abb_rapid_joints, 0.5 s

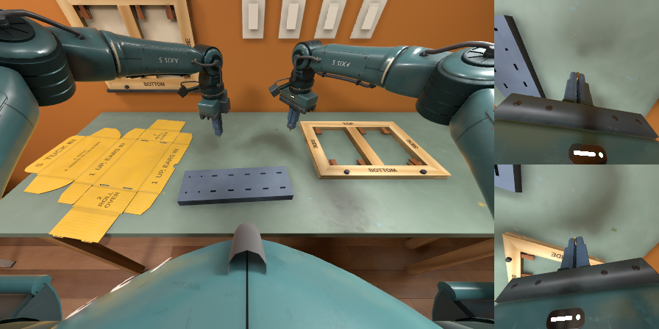R joints 102 18 -109 56 -72 84 -89, 604 -155 891, 1 0 -100, 84 55 0, 3. L joints 109 13 -120 64 -61 76 117, 572 96 888, 0 -1 -100, 96 -26 0, 3. Torso joints 291. Base. Head 0 47. Camera 109 0 1218, 68 0 -73, 0 -100 0
T_ROB_R: MoveAbsJ [102.1,18.3,-108.9,55.6,-72.4,84.2,-88.7], vmax, fine, tool0;
T_ROB_R: g_MoveTo 2.6;
T_ROB_L: MoveAbsJ [108.9,13.2,-120.2,63.6,-60.8,76.3,116.7], vmax, fine, tool0;
T_ROB_L: g_MoveTo 2.7;
Set_torso [290.7];
Set_base [0.0,0.0,0.0];
Set_head [0.0,47.1];

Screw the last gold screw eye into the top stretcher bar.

T_ROB_R: g_MoveTo 0.0;
T_ROB_L: MoveAbsJ [105.5,5.3,-121.7,47.2,-57.1,79.5,136.0], vmax, fine, tool0;
T_ROB_L: g_MoveTo 0.2;
Set_base [0.0,-0.2,0.0];
